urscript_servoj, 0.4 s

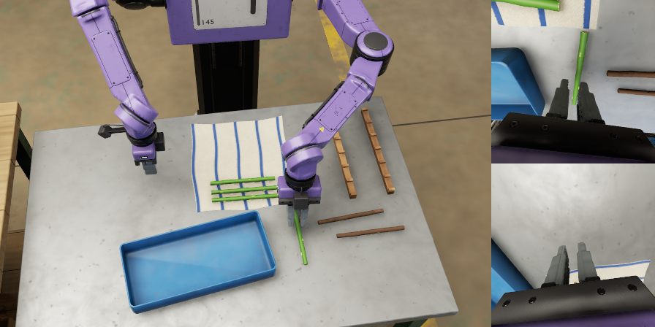R joints 145 18 14 105 -16 -55 -51, 499 -232 83, 0 0 -100, -100 1 0, 18. L joints 86 22 91 65 -77 -91 69, 668 112 54, 27 -2 -96, 6 100 0, 18. Torso joints 671. Base. Camera 1252 -78 1209, -55 6 -84, 10 99 1
servoj([2.5375, 0.3080, 0.2457, 1.8334, -0.2833, -0.9604, -0.8903]) # right
rq_move(205) # right
servoj([1.5045, 0.3777, 1.5847, 1.1428, -1.3362, -1.5850, 1.1989]) # left
rq_move(205) # left
set_torso([0.671])
set_base([0.000, 0.000, 0.0000])

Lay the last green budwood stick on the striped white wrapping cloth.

servoj([2.5394, 0.3086, 0.2460, 1.8331, -0.2816, -0.9633, -0.8902]) # right
servoj([1.4989, 0.3688, 1.5887, 1.1140, -1.3776, -1.5767, 1.2776]) # left
set_torso([0.670])
set_base([0.000, 0.000, -0.0002])
